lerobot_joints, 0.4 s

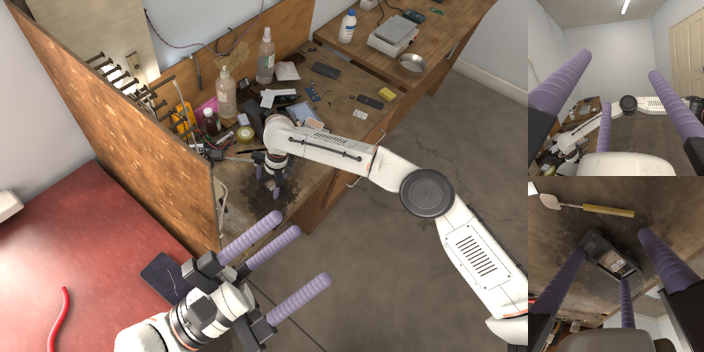R joints 105 22 41 43 -22 -88 46, 801 -320 13, 0 0 -100, -19 -98 0, 88. L joints 140 41 49 99 90 -84 95, 528 13 550, -26 -86 43, -96 28 0, 95. Torso joints 577. Camera 464 179 959, 33 -44 -83, -75 -66 5
{"right_j1.pos": 105.3, "right_j2.pos": 21.6, "right_j3.pos": 41.5, "right_j4.pos": 43.1, "right_j5.pos": -21.7, "right_j6.pos": -88.3, "right_j7.pos": 46.0, "right_grip.pos": 76, "left_j1.pos": 139.5, "left_j2.pos": 40.8, "left_j3.pos": 48.8, "left_j4.pos": 99.2, "left_j5.pos": 89.6, "left_j6.pos": -84.3, "left_j7.pos": 94.6, "left_grip.pos": 82, "t1.pos": 576.7}

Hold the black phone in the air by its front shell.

{"right_j1.pos": 104.7, "right_j2.pos": 21.4, "right_j3.pos": 41.4, "right_j4.pos": 42.7, "right_j5.pos": -21.9, "right_j6.pos": -87.7, "right_j7.pos": 45.6, "right_grip.pos": 76, "left_j1.pos": 139.4, "left_j2.pos": 40.7, "left_j3.pos": 48.8, "left_j4.pos": 99.0, "left_j5.pos": 89.6, "left_j6.pos": -84.4, "left_j7.pos": 94.6, "left_grip.pos": 82, "t1.pos": 576.6}
